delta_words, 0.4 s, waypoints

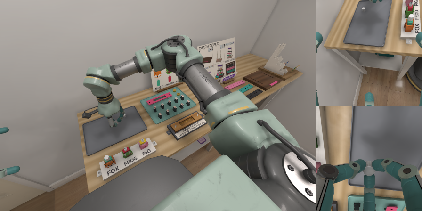R -205 472 349, -1 100 1, -15 -1 99, 12, tips 0 -14 146, 12 7 146, -12 8 146. L -459 370 140, 52 57 63, 84 -21 -50, 142, tips 0 82 147, 71 -41 147, -71 -41 147. Base. Camera 583, 0 72 70, 100 0 0

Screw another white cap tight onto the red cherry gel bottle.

R right 38 up 3 near 71 ccw 53 tipright 1 close 12t500511495i485492491m515491492 L up 1 B500500500
